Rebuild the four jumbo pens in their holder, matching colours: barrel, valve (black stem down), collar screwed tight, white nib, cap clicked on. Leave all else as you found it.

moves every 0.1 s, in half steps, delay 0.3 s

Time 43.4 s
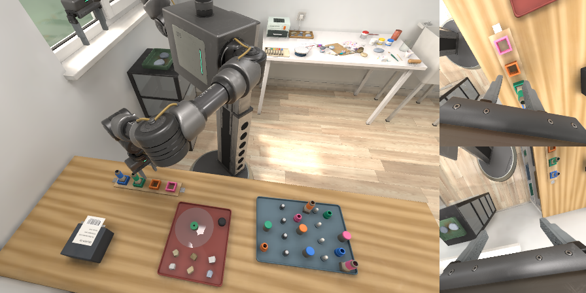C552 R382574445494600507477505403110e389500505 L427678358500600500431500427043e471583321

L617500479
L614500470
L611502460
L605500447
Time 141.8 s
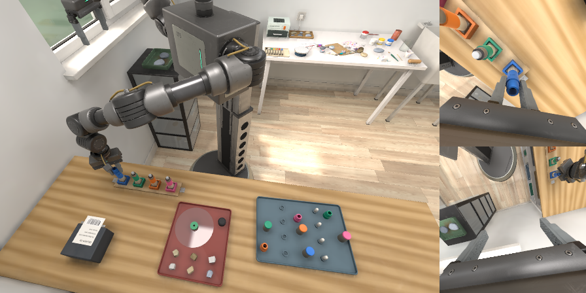C552 R382574445494600506477505403110e390501505 L380687366500600500402500481027e435590362

L498500498500614502500e500500496
L498500498500614500500e500504502
L498500500500616500500e502502502
L500502500500616500500
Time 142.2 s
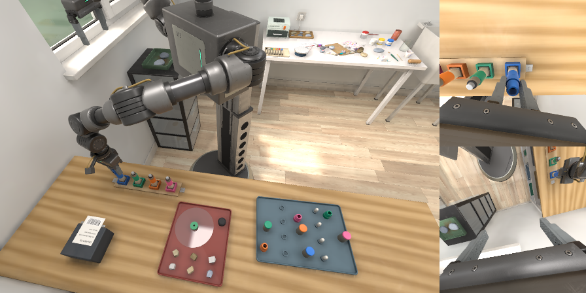C552 R382574445494600507477505403110e390501505 L380687366500600500418500557027e435589362

L500500500500616502500e498498496
L500500500500616502500e501502494
L498502500500616500500e504504500
L498502500500616500500e498500502
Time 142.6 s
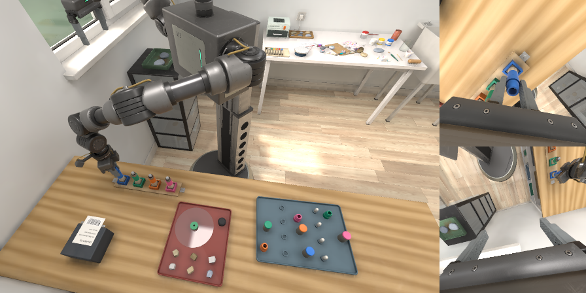C552 R382574445494600507477505403110e390501505 L380687366501600500483500599027e435589363

L498500500500616500500e502504500
L500502500502616500500
L500502500502616500500e504502496
L500502502500618500500
